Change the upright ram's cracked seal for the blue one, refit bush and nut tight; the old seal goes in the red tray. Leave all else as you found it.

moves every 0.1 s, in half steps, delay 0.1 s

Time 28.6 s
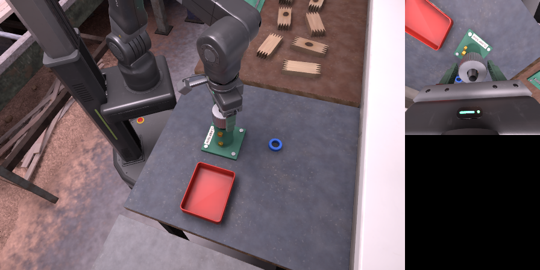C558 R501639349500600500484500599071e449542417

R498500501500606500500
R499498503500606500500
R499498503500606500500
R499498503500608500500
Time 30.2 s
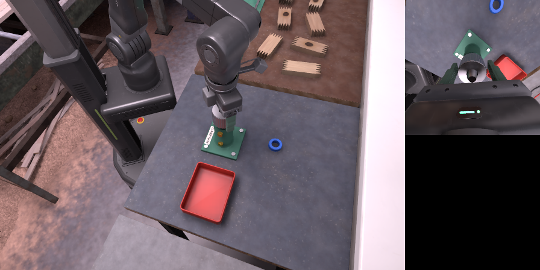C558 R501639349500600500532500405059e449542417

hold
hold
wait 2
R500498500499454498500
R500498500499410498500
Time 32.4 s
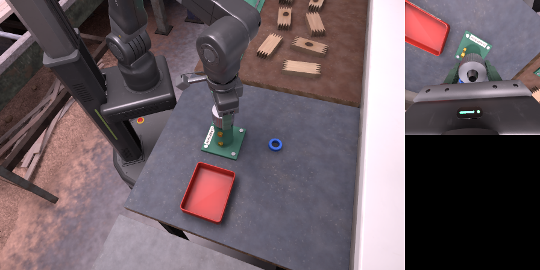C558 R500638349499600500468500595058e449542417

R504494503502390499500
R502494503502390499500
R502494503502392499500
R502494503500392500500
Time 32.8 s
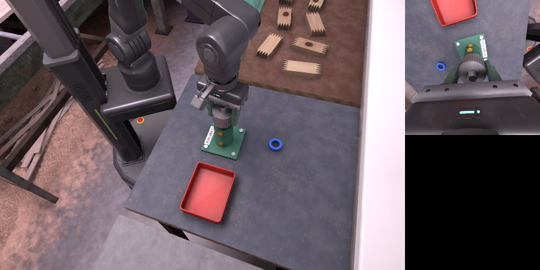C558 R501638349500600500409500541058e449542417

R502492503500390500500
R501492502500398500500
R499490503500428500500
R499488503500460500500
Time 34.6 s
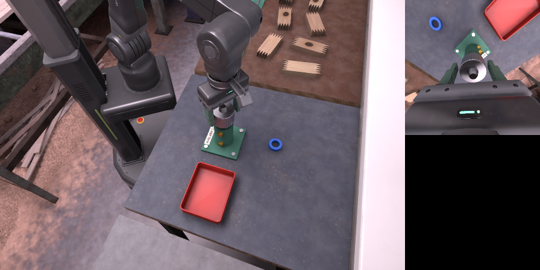C558 R501636349500600500415500447071e449542417

R498506501500592500500
R500506500500602500500
R498506501500586500475
R499504503500552500500
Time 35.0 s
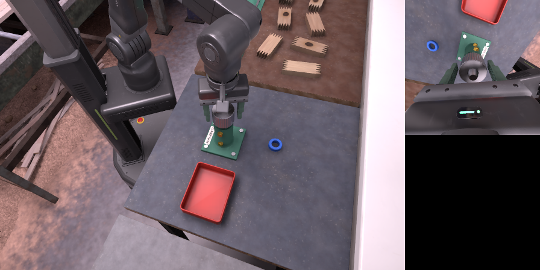C558 R501638349500600500401500514071e449542417

R499500503500524500500
hold
R501498502499502498500
hold
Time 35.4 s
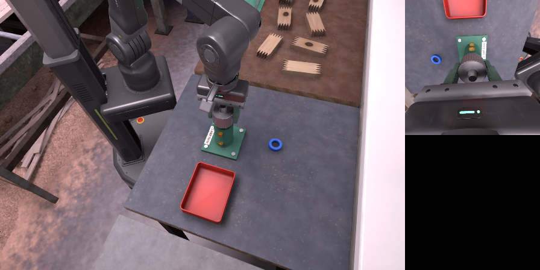C558 R501638349500600500405499531058e449542417

hold
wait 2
R501496502500456500500
R501496502500412500500
R500494500500396500500
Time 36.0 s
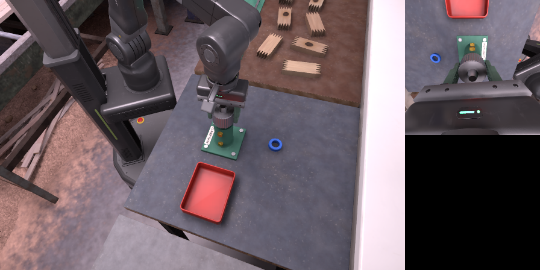C558 R501638349500600500402500520058e449542417

R501492502500398500500
R500488504498426501500
R498486505500454500500
R499486503500478500500
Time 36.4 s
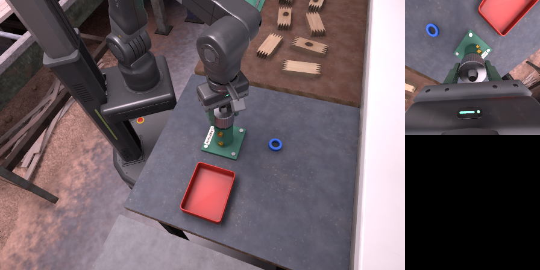C558 R501638349500600500410500456058e449542417

hold
hold
hold
R498488501
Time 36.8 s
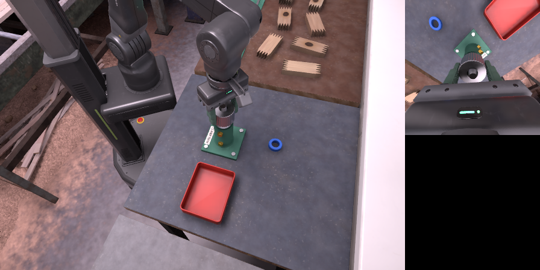C558 R501637349500600500415500448058e449542417

R499476503
R499464503
R498456501
R498446501
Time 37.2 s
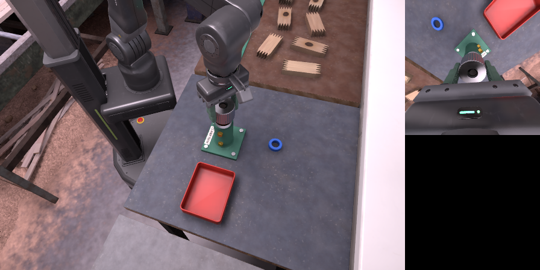C558 R501631349500600500415500448058e447541419

R495442503
R476456514500502500500
R452478525500504500500
R437508531500506500500
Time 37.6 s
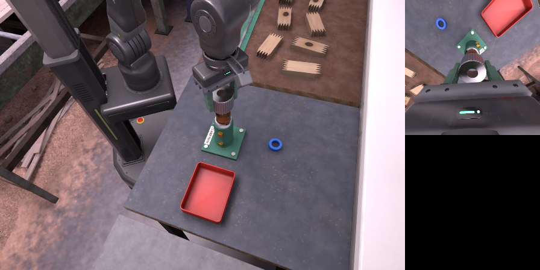C558 R499622350500600500414500448058e444540421

R432536533500506500500
R438558532500508500500
R443568529500508500500
R448574526500508500500
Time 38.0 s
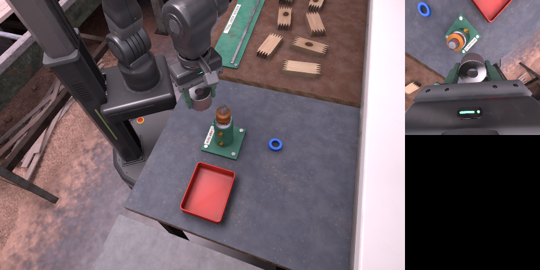C558 R485629357500600500412500453058e435537428

R454578524500508500500
R459580521500506500500
R465582519500506500500
R474576515498506501500
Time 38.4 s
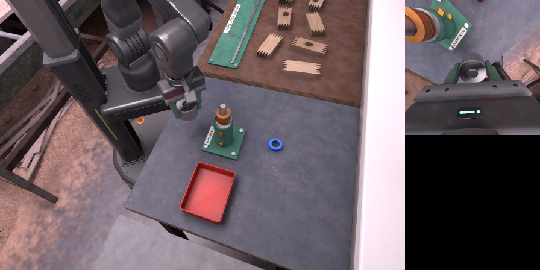C558 R474650362501600500409501458058e435537426

R481568511498506501500
R489552509500506500500
R494536506
R497522504
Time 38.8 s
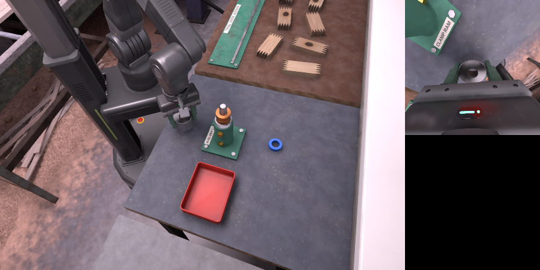C558 R471663364500600500408500462058e439539422

R498510501
R499502503
hold
hold
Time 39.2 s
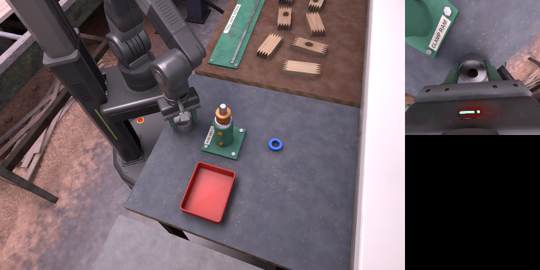C558 R470666364500600500407500462058e441539420

R499498503
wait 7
R499498503500500500519
hold
hold
hold
hold
hold
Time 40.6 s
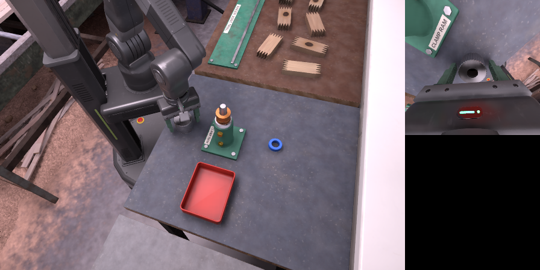C558 R470666365500600500407500462076e441539420

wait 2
R502478499491502496500
R503452498480504493488
R504428500473504492500
R510414501469504490500
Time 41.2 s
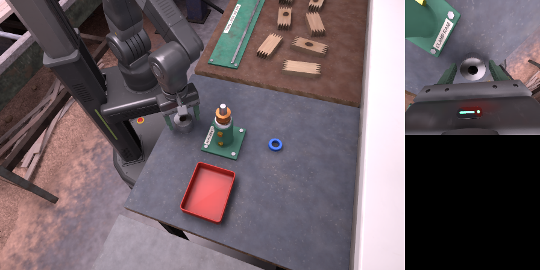C558 R471659364503599490407499464076e433537430

R517410506466506489500
R526412510466506489500
R538420515466504489500
R551430517466504489500
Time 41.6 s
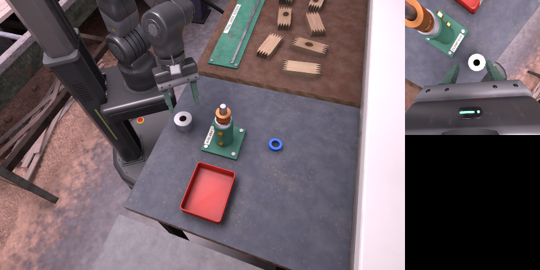C558 R475640365510593465405498468064e417536445

R565454510468506488500
R577478494468506488500
R576500467468506488500
R567514444468504488500
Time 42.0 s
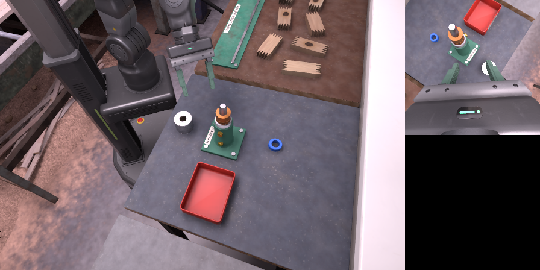C558 R490631366515581443404498472064e420535442

R551516431469504490500
R535514430472504490500
R520508445479502491500
R508504466487502493500
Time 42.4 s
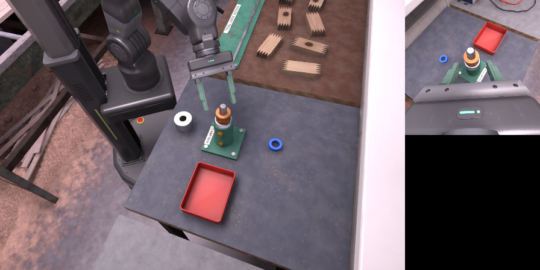C558 R500634353518567428403499475064e432536435

R501502481492502498500
R501500490
hold
R497498499499500498500
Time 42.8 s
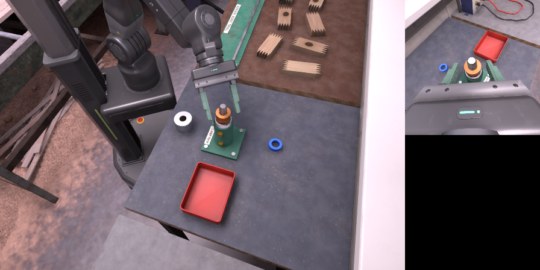C558 R501635348519561423403500476064e436537431

R498500501499500498464
hold
hold
hold
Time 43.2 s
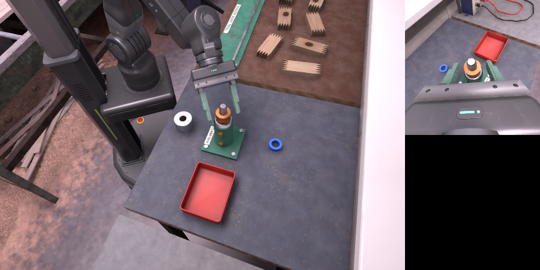C558 R501635347519561423403501476064e436537431

hold
hold
hold
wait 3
R498490501
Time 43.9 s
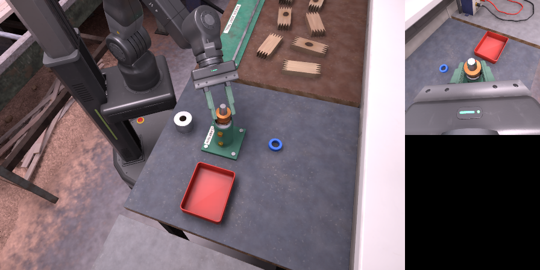C558 R501635347519561423403501476038e436537431

R498482501
R499470503
R499464503
R498456501
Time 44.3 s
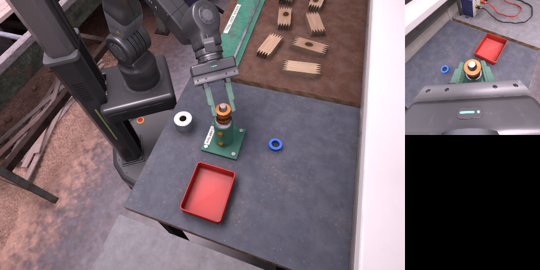C558 R501630348519561423403501476038e434537432

R498454505
R493470529
R486494553
R482528570
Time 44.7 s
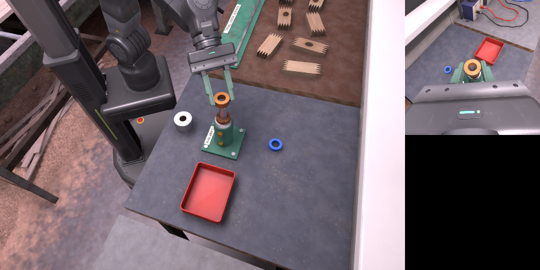C558 R500623352519561423403501476038e428536437

R481558572
R482578567
R485588559501500502500
R488594548
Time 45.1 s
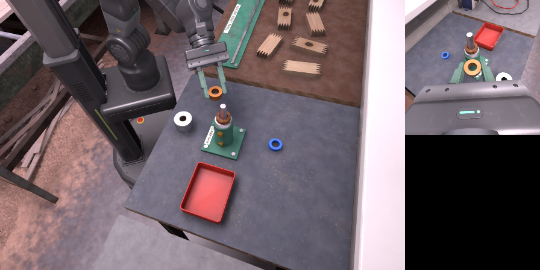C558 R496636366519561423403500476038e427536439

R490596540
R493594529
R495586519
R497568511
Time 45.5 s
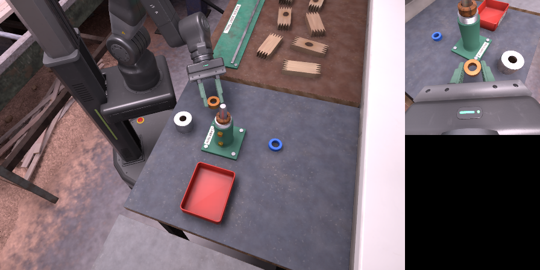C558 R495657374519561423403500476038e445538431

R497548506
R499528503
R498514501
hold
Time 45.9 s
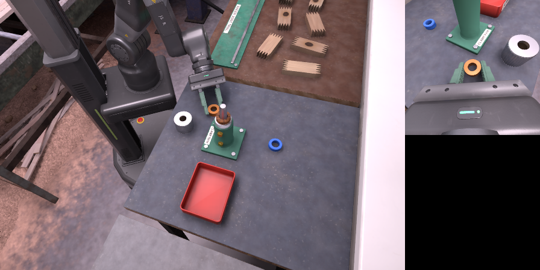C558 R494666375519561423403500476038e458544424

R498504501
hold
hold
R500500500500500500500
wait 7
R500500500500500500526
hold
hold
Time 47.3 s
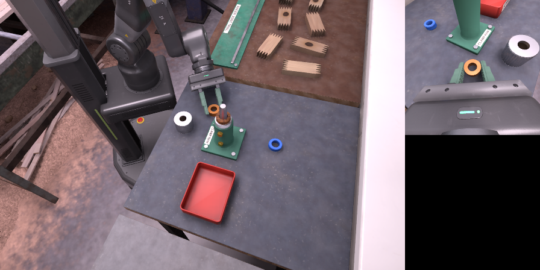C558 R494666375519560423403500476038e459544423

hold
R498500501
hold
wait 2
R499476494505500502500
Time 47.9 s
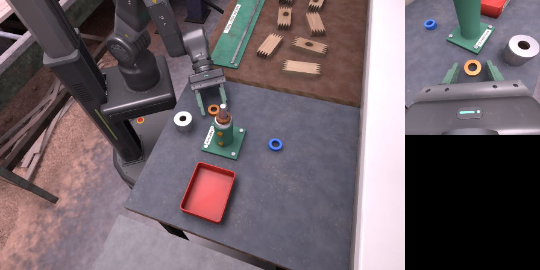C558 R494666375519560423403500476064e459544424

R500450484508500502500
R505428468508500502500
R512418452508500502500
R516418438510500501500
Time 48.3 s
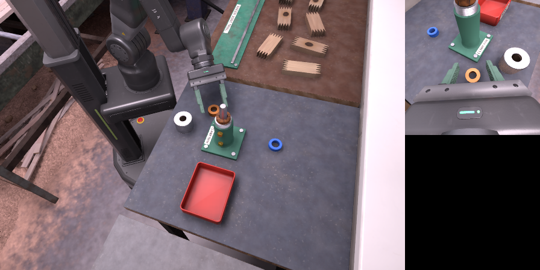C558 R495657371518564426403500476064e446539429

R518426430511500503500
R519440428509500504500
R518456433506500503500
R513476449505500502500
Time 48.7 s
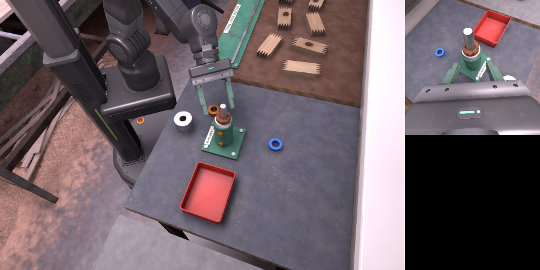C558 R499641356517570431403500476064e435537433

R507490467
R504496482
R501500493
R501500497501500502500
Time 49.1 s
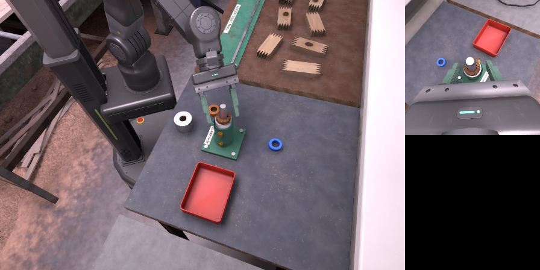C558 R501638348517572433403500476064e437537431

hold
hold
R499500503500500500463
hold
hold
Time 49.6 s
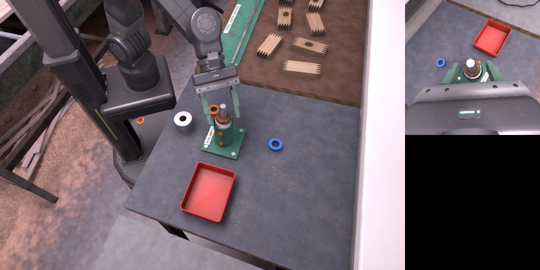C558 R501638347516573434403500476064e438537430

hold
hold
hold
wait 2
R497498502498500501510
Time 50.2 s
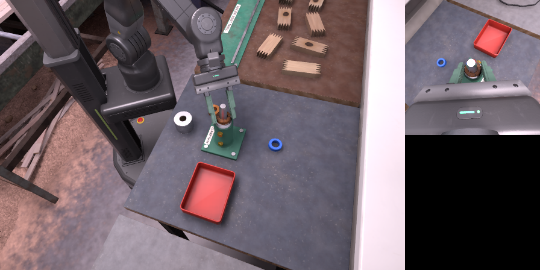C558 R501638347517573434403500476041e438537430

R497498502498500501508
hold
hold
hold
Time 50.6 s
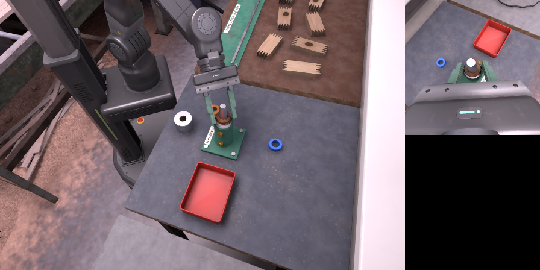C558 R501638347516573433403499476051e438537430

hold
R501498502
R501496502
hold
R500496500
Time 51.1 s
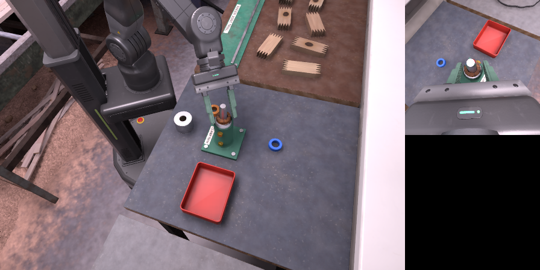C558 R501638347516573433403499476049e437537431

R500496500500500500478
hold
hold
hold
